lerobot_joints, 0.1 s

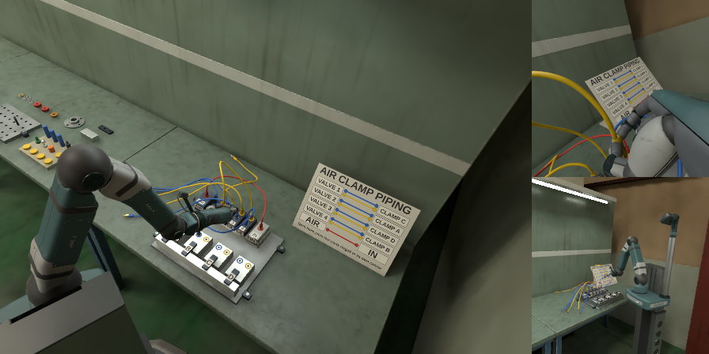R joints 87 21 139 -48 67, 128 -524 258, 59 -62 -52, -69 -72 6, 2, tips 19 34 108, 19 56 108, 7 45 63. Torso joints 700. Base. Camera -521 -116 1156, 54 -48 -70, -60 -80 9
{"j1.pos": 86.6, "j2.pos": 20.6, "j3.pos": 139.3, "j4.pos": -47.5, "j5.pos": 67.1, "grip.pos": 2, "thumb_x.pos": 18.8, "thumb_y.pos": 33.6, "thumb_z.pos": 107.7, "index_x.pos": 18.6, "index_y.pos": 56.3, "index_z.pos": 107.9, "middle_x.pos": 6.8, "middle_y.pos": 44.6, "middle_z.pos": 62.8, "t1.pos": 700.0, "forward.pos": 0.0, "left.pos": 0.0, "turn_left.pos": 0.0}

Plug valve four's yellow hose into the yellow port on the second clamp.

{"j1.pos": 82.9, "j2.pos": 22.4, "j3.pos": 141.6, "j4.pos": -47.8, "j5.pos": 62.8, "grip.pos": 0, "thumb_x.pos": 20.0, "thumb_y.pos": 56.2, "thumb_z.pos": 91.2, "index_x.pos": 22.6, "index_y.pos": 38.0, "index_z.pos": 95.7, "middle_x.pos": 6.8, "middle_y.pos": 44.6, "middle_z.pos": 62.7, "t1.pos": 700.0, "forward.pos": -0.1, "left.pos": 0.0, "turn_left.pos": 0.0}
